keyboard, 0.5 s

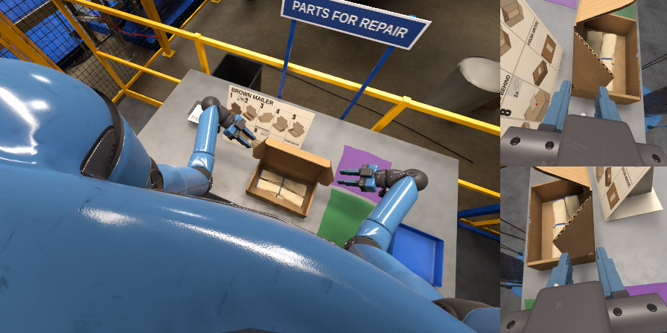R 376 747 277, -71 64 29, 41 4 91, 35. L 2 747 444, 69 64 -33, -41 -3 -91, 36. Base. Camera 962, 0 92 40, 100 0 0

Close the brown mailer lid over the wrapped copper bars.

R> a31 r4 w22 k3 j1 z4 L> d36 r3 s8 k4 j2 z3
